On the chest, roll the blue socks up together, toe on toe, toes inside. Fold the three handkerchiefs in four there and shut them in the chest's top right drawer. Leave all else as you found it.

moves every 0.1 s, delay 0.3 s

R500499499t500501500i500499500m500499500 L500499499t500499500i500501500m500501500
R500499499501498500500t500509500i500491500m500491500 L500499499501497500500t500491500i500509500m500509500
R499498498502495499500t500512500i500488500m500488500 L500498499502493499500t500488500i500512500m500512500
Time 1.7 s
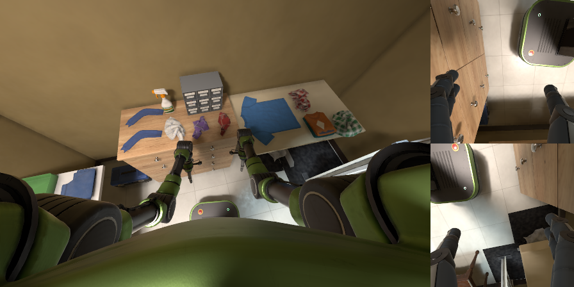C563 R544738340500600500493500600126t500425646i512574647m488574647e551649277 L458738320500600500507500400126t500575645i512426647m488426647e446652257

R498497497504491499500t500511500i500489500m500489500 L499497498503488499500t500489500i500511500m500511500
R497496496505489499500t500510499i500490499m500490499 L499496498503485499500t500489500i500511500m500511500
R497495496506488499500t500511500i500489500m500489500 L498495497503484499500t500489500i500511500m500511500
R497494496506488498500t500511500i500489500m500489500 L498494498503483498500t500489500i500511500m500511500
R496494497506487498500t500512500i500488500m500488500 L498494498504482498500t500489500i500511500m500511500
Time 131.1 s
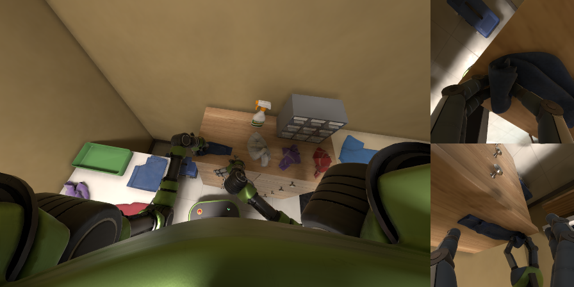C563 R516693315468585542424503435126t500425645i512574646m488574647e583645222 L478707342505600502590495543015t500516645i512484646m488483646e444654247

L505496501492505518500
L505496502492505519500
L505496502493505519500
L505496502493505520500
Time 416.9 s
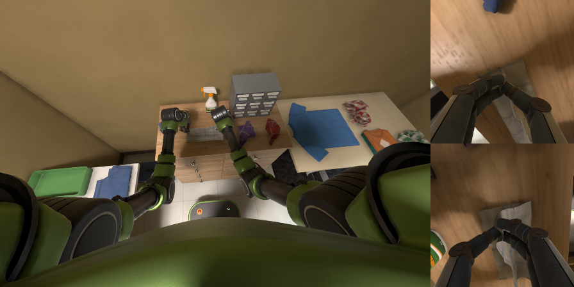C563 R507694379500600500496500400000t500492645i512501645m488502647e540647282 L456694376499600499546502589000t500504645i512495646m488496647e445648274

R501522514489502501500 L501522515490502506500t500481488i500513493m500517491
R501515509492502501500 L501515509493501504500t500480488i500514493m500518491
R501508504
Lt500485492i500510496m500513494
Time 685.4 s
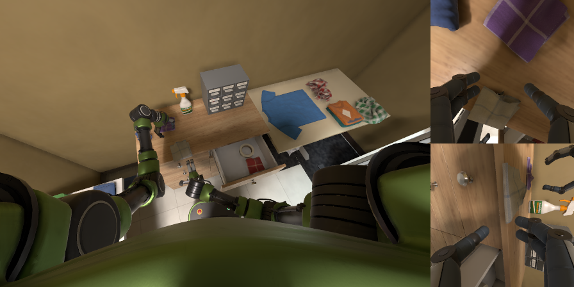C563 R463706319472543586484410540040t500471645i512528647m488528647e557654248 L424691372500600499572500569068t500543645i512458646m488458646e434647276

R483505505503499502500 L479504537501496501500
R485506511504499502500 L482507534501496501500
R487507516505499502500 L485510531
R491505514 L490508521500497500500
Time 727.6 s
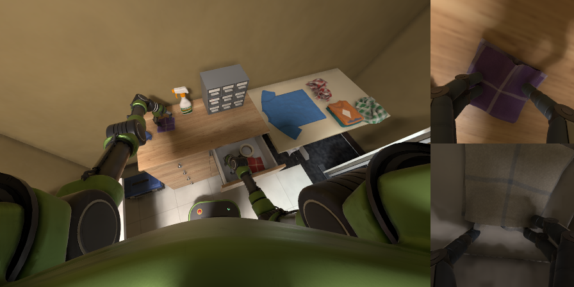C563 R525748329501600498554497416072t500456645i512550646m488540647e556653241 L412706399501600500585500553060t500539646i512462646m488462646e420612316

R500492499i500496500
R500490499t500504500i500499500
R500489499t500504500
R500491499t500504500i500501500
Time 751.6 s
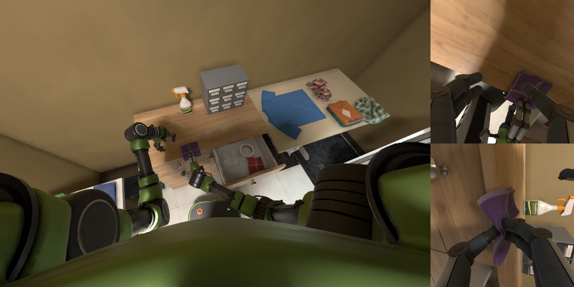C563 R463711335469534589489406532000t500490646i512507647m488508646e552654251 L431687345504600504577494564060t500539646i512462646m488462647e440653252

R500463506487503496500
R502462506486503496500
R503464506487503496500
R504467506488503496500
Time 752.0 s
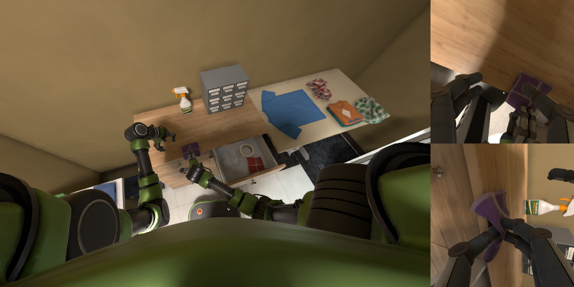C563 R463703336471543585486410541000t500491645i512506646m488506645e551654251 L431687345504600504577494564060t500539646i512462646m488462647e441653251

R503477504
R502487502
R502495500498501499500
hold
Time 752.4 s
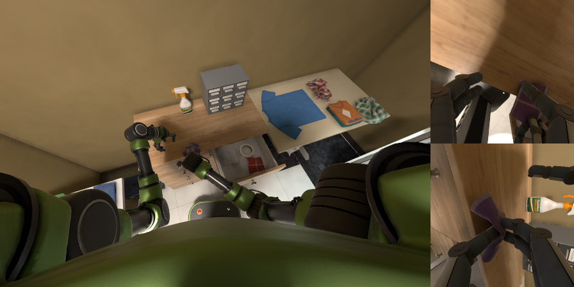C563 R464692338476556579484417554000t500491645i512506646m488506645e546653254 L431687344504600504577494564060t500539646i512462646m488462647e441653251

hold
hold
R510492501499505500500 L498497495500498500500t500504500i500496500m500496500
R520484503498509500500 L495495490500497500500t500513500i500487500m500487500
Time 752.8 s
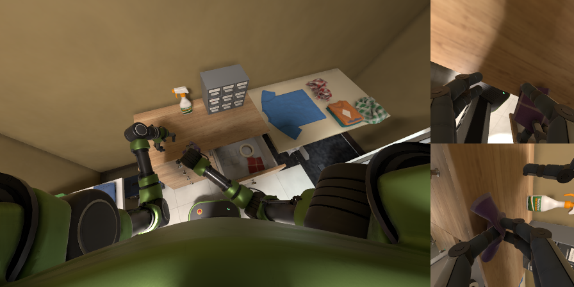C563 R464690338477559578483419556000t500491645i512506646m488506645e544653256 L431687344504600504577494564060t500539646i512462646m488462647e441653251

R528477503496513499500 L492493486500496500500t500520500i500480500m500479500
R532475503495514499500 L491493484501496500500t500520500i500479500m500479500
R533479502495516499500 L491493484501496499500m500486499
R534484502495517499500 L492493484501496499500
R534491501495518500500 L493494485501496499500
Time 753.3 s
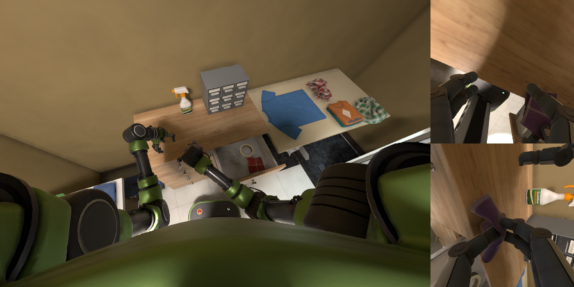C563 R469687339483561578487420559000t500491645i512506646m488506645e545653256 L430686342504600504575494566083t500551646i512451647m488451647e441653249

R535495499496519500500 L494494485501496499500t500501500
R536498497496520501500 L494494486501495500500
R537500495496521501500 L495495485501495500500
R537501493497521501500 L495495485501495500500
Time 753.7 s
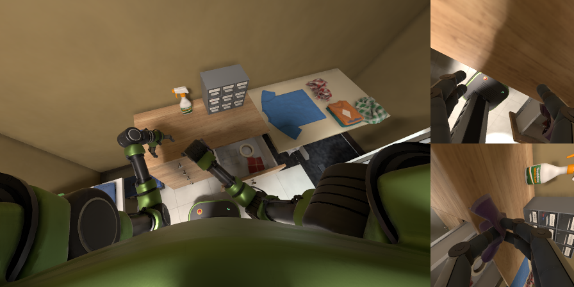C563 R480681340497565576498424565000t500491645i512506646m488506645e545653256 L427684338505600505572493569109t500563646i512437647m488437647e442654246

R537501490497522501500 L495495485501496499500
R536501489496522501500 L496495486501496499500
R535501488496523501500 L496495486501496499500
R534503487496523501500 L495496486501495499500
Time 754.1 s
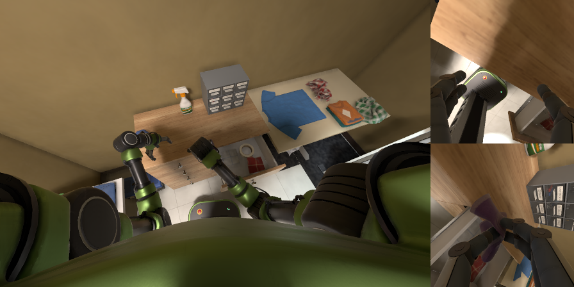C563 R491681339512568572513427567000t500491645i512506646m488506645e548654255 L425682333505600507568492573110t500564646i512437647m488437646e444654242

R532503487496523501500 L495496485501495499500
R530504487494522504500 L495496485501495499500
R530505486492521506500 L495496485501496500500
R529507485491520508500 L496497486500496500500
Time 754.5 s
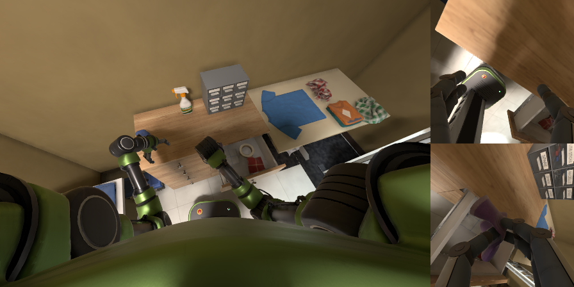C563 R501682336526571565528430565000t500491645i512506646m488506645e551654252 L423681330506600508565490575110t500564646i512437647m488437646e445654238

R529509484491520509500 L495497486501496500500
R528512484492520510500 L496497486501495499500
R527514484492520510500 L496498486501495499500
R524515485492519510500 L495497486501496499500
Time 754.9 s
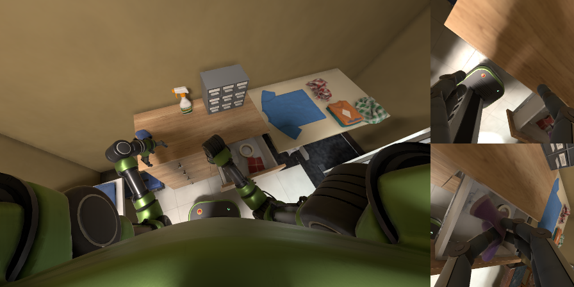C563 R512684331538578550549437561000t500491645i512506646m488506645e553654250 L421680325506599509561489579110t500564646i512437647m488437646e448654235

R521517485491519509500 L495498486501496500500
R517517487491519509500 L495498486501496500500
R513518489491518509500 L495498487501496500500
R510518491492515512500 L495498486501496499500
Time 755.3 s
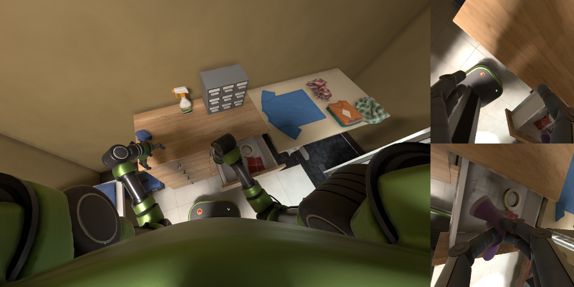C563 R520688326538586535567449553000t500492645i512506646m488506645e556654246 L420679321507599511556487582110t500564646i512437647m488437646e450653232

R508519493492512514500 L496498486501496499500
R507520494492509517500 L496498486501496499500
R506521494493507518500 L496498486501496499500
R505523494493506518500 L495498486501496500500
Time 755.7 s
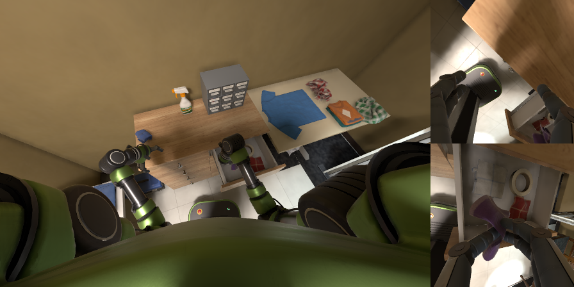C563 R525694322534592519581461543000t500492645i512506646m488506645e557654243 L418679317507599512553486584110t500564646i512437647m488437646e453653229

R505524495493505517500 L495498487501496500500
R504524496494505517500 L496499487501496500500
R503524497494505516500 L496499488501496499500
R503525498494505516500 L496499488501496499500
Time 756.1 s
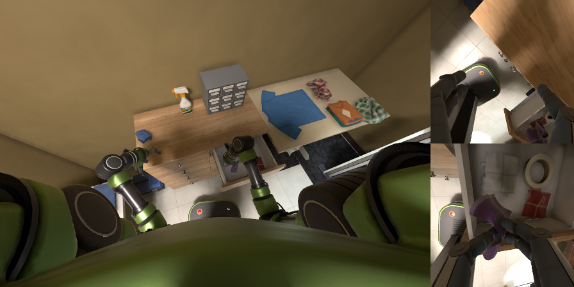C563 R526701320517598508591481538000t500492645i512506646m488506645e556653240 L416678313508599514549484586110t500564646i512437647m488437646e456652227

R502523499494504514500 L496499489501496499500
R502517499496503511500 L498499491
hold
hold
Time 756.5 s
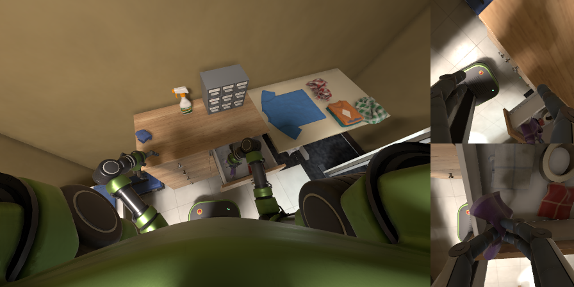C563 R527709319500600501594500534000t500492645i512506646m488506645e555653239 L415678310508599515545483588110t500564646i512437647m488437646e459651225

hold
hold
hold
hold
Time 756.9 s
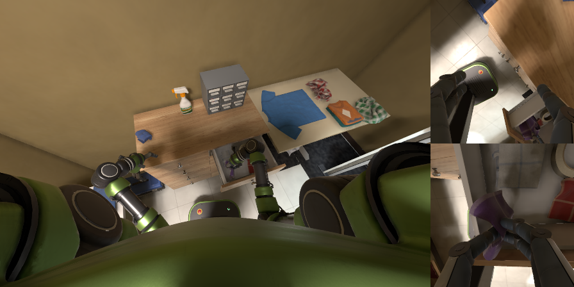C563 R527713319490599497595510531000t500492645i512506646m488506645e554653240 L414678308508598516543482589110t500564646i512437647m488437646e460651224

R501506499499500503500
R501512499497500507500
R502518499496500511500
R503520500496500513500
R505522500496500513500
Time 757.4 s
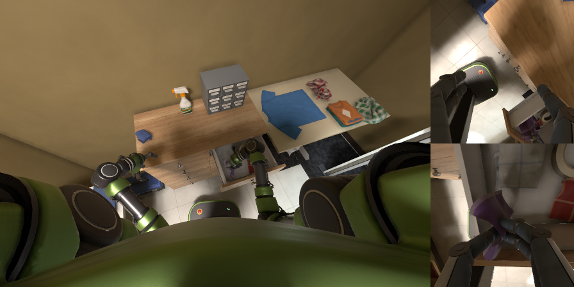C563 R527713319489599497594511531000t500492645i512506646m488506645e554653240 L414678308508598516543482589110t500564646i512437647m488437646e461651224

R507523502496500512500
R509523502497500511500
R512522503497500509500
R516520505498500507500
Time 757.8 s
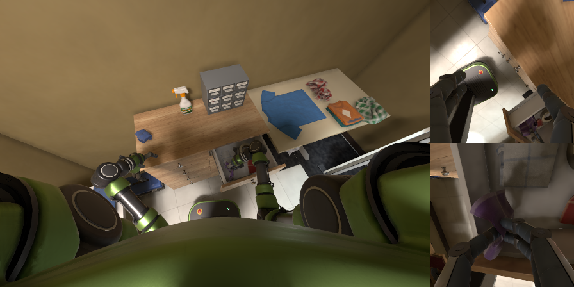C563 R528719319479598493593522530000t500492645i512506646m488506645e553654244 L414678308508598516543482589110t500564646i512437647m488437646e461651224

R519518506498500506500
R520518506
R520519506499500503500
R518519505499500502500
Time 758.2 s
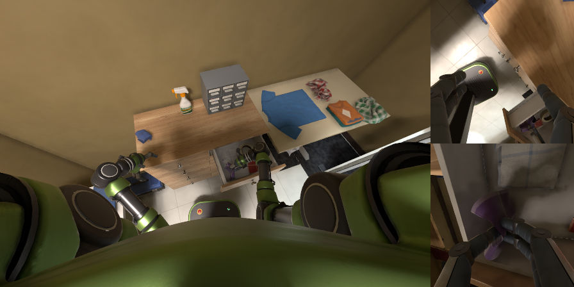C563 R531727320467594489589535529000t500492645i512506646m488506645e554654250 L414678308508598516543482589110t500564646i512437647m488437646e461651224

R518519505499500502500
R517519504
R516519504500500501500
R514519504500500501500
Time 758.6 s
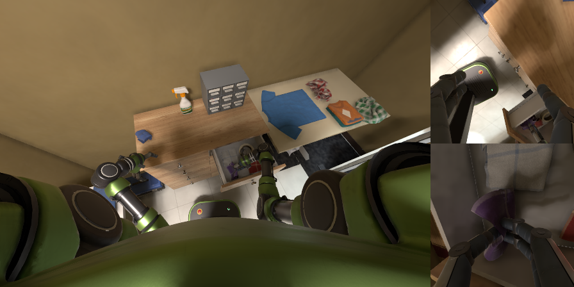C563 R537733322462592488587539529000t500492645i512506646m488506645e555654257 L414678307508598516543482589110t500564646i512437647m488437646e460651224

R513519503500500502500
R511518503499500502500
R509517502499500502500
R506512501
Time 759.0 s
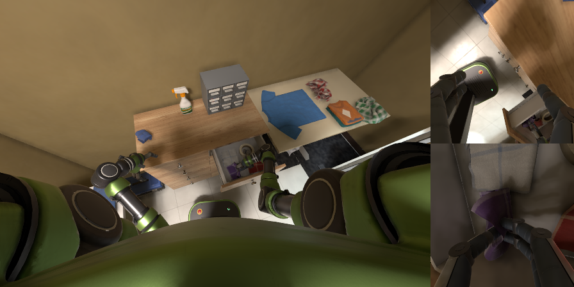C563 R542739324461591488587541528000t500492645i512506646m488506645e558653263 L414678307508598516543482589110t500564646i512437647m488437646e460651224

hold
L499500499
hold
hold
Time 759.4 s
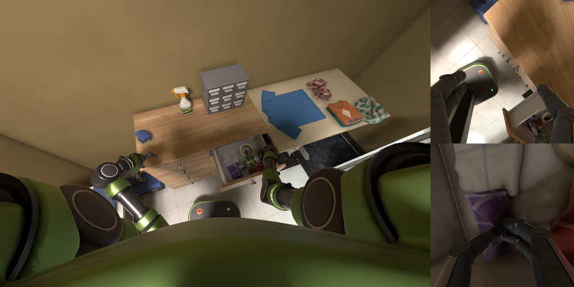C563 R545744324459590487586544528000t500492645i512506646m488506645e561651271 L414678307508598516543482589110t500564646i512437647m488437646e460651224

hold
hold
hold
hold
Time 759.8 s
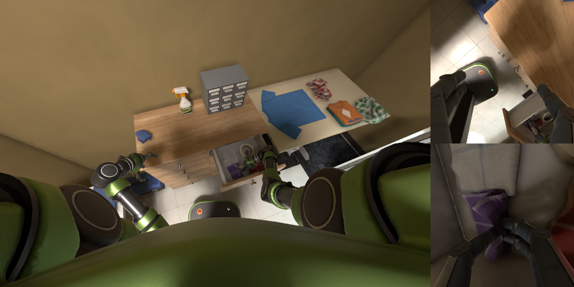C563 R545745325459590487586543528000t500492645i512506646m488506645e561651271 L414678307508598516543482589110t500564646i512437647m488437646e460651224

R499500500
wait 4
R502500500501500499500t500518490i500486493m500489495
R505501501501500498500t500506496i500497497m500499498
R507501502502500496500t500492500i500510500m500510501
R507501502502500494500t500487500i500514500m500514501
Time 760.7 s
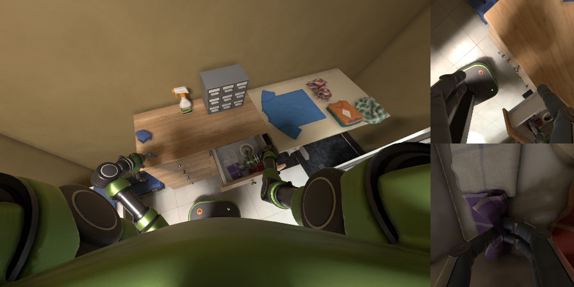C563 R545745325459590487586543528000t500492645i512506646m488506645e561651272 L414678307508598516543482589110t500564646i512437647m488437646e460651224

R507500502503500491500t500486501i500514500m500513501
R507498502503500489500t500492501i500508501m500508501
R507497502504500488500i500502501m500502501
R506497501504500488500t500501500
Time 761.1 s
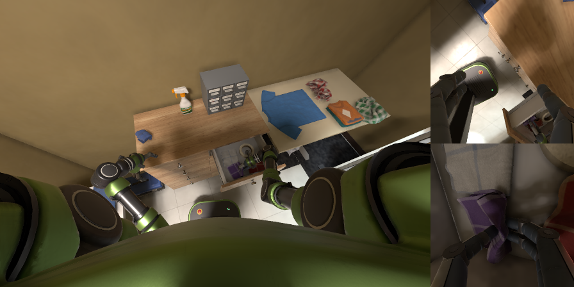C563 R547746325463592488587539529015t500483645i512516646m488516646e561651271 L414678307508598516543482589110t500564646i512437647m488437646e460651224

R506496501504500488500t500501500i500499500m500499500
R505496501504500488500
R505496501504500489500
R504497500504500490500
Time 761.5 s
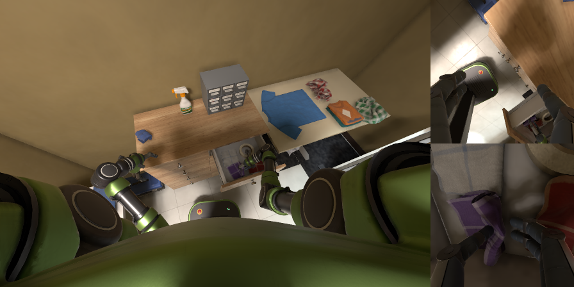C563 R550745326475596492592527530025t500478645i512520647m488520647e559652266 L414678307508598516543482589110t500564646i512437647m488437646e460651224

R502497500
hold
hold
hold
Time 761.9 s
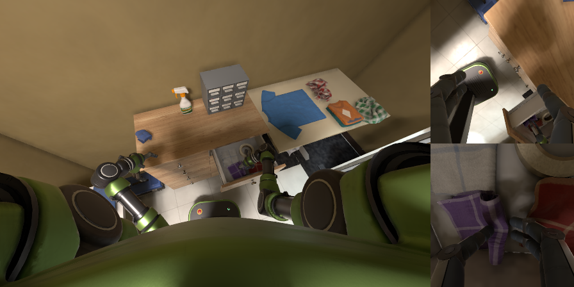C563 R552744327487599496594514531024t500479645i512520647m488520647e557653260 L414678307508598516543482589110t500564646i512437647m488437646e460651224

hold
R500499499502500493500t500497500i500503500m500503500
R500497499504500487500
R500496499506500481500
R500495499507500480500
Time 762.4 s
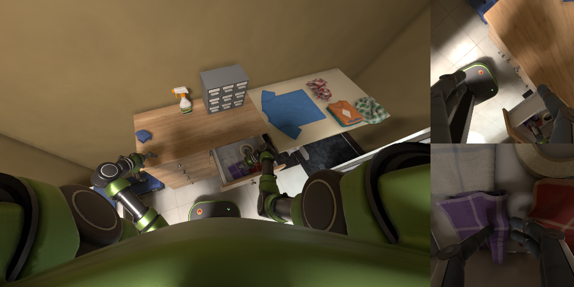C563 R552744327488599496594512531024t500479645i512520647m488520647e556653259 L414678308508598516543482589110t500564646i512437647m488437646e460651224

R500495499508500479500
R500496500508500479500
R501496500508500480500
R502498500507500481500
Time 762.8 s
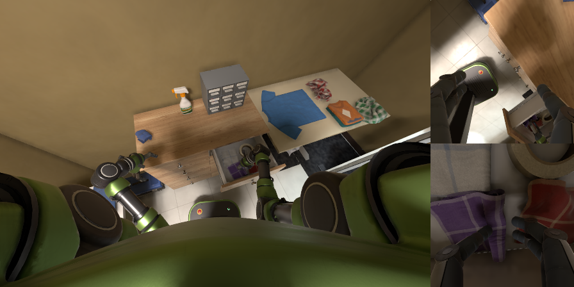C563 R552743327508600502595492531030t500476645i512523647m488523647e554654253 L414678307508598516543482589110t500564646i512437647m488437646e461651225

R504499501506500484500
R505501501505500486500
R506502501504500489500
R506503501503500491500
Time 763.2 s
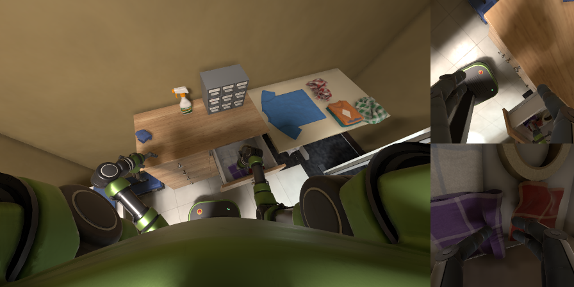C563 R553742328529595510590469530030t500476645i512523647m488523647e554654247 L414678308508598516543482589110t500564646i512437647m488437646e460651225

R506504501
R506505501
R504505501
R503505500
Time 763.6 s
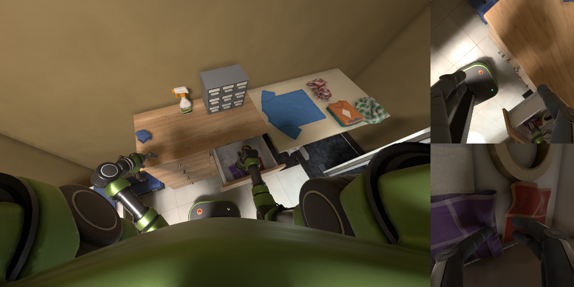C563 R555743328540591513586458528030t500476645i512523647m488523647e554654245 L414678308508598516543482589110t500564646i512437647m488437646e460651225

R502505499t500498501
Rt500497501
R501501500
hold
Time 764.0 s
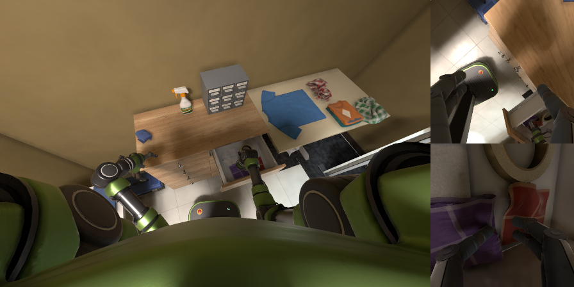C563 R556744329542590514585456528028t500477645i512523647m488523647e554654246 L414678308508598516543482589110t500564646i512437647m488437646e461651225

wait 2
R500492499499500503500
R500485500498500506500
R502480502497500511500
R505479506496500514500t500501500
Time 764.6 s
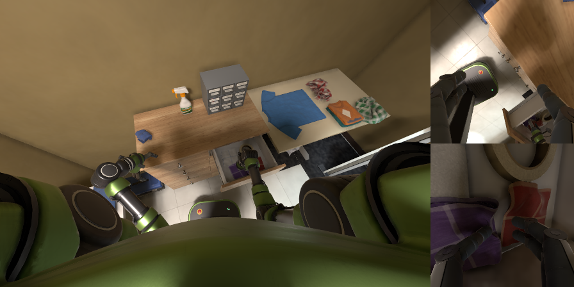C563 R557745329542590514585456528030t500476646i512523647m488523647e554654247 L414678308508598516543482589110t500564646i512437647m488437646e460651225

R510482512495500516500
R514485517494500517500
R517490519494500516500
R519492520495500515500
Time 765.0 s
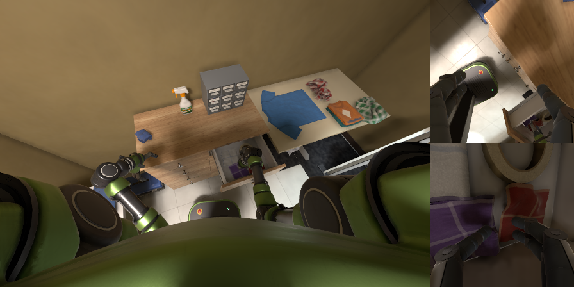C563 R557740329533594511589465529030t500475646i512523647m488523647e554654246 L414678308508598516543482589110t500564646i512437647m488437646e460651225

R519495519496500514500
R518497518496500512500
R513498512
hold
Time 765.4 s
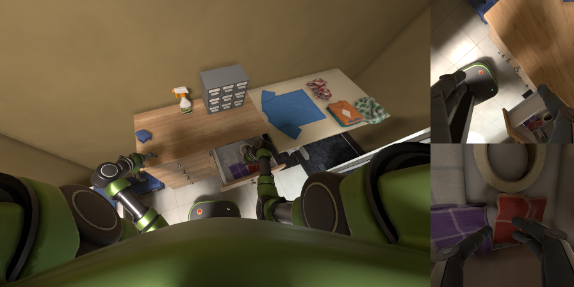C563 R561736335516599505594483531030t500476646i512523647m488523647e555654256 L414678308508598516543482589110t500564646i512437647m488437646e460651224

hold
hold
hold
R501503504501500498500
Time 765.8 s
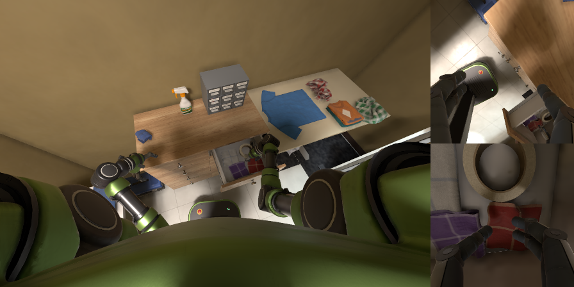C563 R565736339506600502595494531030t500476646i512523647m488523647e557653264 L414678307508598516543482589110t500564646i512437647m488437646e460651224

R503507509502500495500
R503511512503500492500
R503514511504500490500
R502516507503500491500
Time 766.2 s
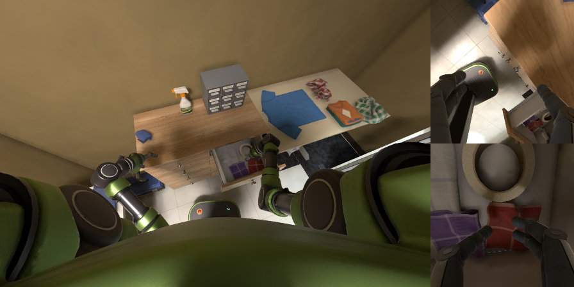C563 R566736340506600502595494531030t500476646i512523647m488523647e558653265 L414678307508598516543482589110t500564646i512437647m488437646e461651224

R501517503503500492500
R500518500502500494500
R500517499502500495500
R500513499
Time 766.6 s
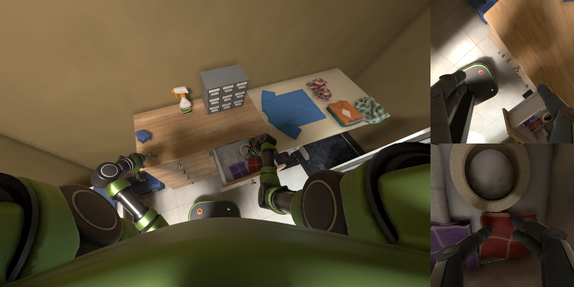C563 R567740343515599505594484531030t500476646i512523647m488523647e557652267 L414678307508598516543483589110t500564646i512437647m488437646e460651224

R500507499501500498500
hold
Rt500499500
hold
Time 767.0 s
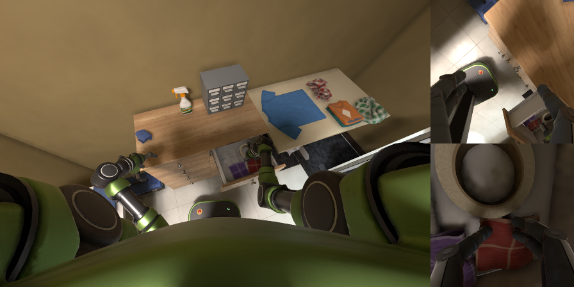C563 R567745344521598507593478530029t500476646i512523647m488523647e557652268 L414678307508598516543482589110t500564646i512437647m488437646e460651224

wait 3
R500501499
hold
hold
Rt500498500
hold
hold
